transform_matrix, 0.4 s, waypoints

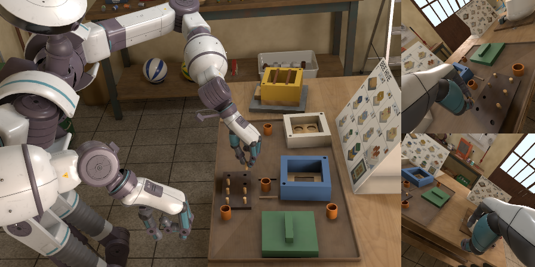R 396 -499 280, -1 0 -100, 99 -13 -1, 21, tips 21 29 153, 23 86 155, 9 55 93. L 616 -26 84, 1 -1 -100, -80 60 -1, 0, tips 22 -46 152, 25 -71 154, 9 -54 79. Base. Camera 516 -1236 1054, -3 82 -57, 99 -4 -10
right matrix: 0.127 0.992 -0.008 0.396 0.992 -0.127 -0.002 -0.499 -0.003 -0.007 -1.000 0.280; gripper: 0.021; thumb: 0.021 0.029 0.153; index: 0.023 0.086 0.155; middle: 0.009 0.055 0.093
left matrix: -0.597 -0.802 0.006 0.616 -0.802 0.597 -0.010 -0.026 0.004 -0.011 -1.000 0.084; gripper: 0.000; thumb: 0.022 -0.046 0.152; index: 0.025 -0.071 0.154; middle: 0.009 -0.054 0.079
base: 0.000 0.000 0.000

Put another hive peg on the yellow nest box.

right matrix: 0.127 0.992 -0.008 0.396 0.992 -0.127 -0.004 -0.499 -0.005 -0.008 -1.000 0.281
left matrix: -0.502 -0.865 -0.002 0.641 -0.865 0.502 -0.013 0.066 0.012 -0.005 -1.000 0.113; thumb: 0.023 -0.054 0.151; index: 0.026 -0.063 0.151; middle: 0.009 -0.056 0.079
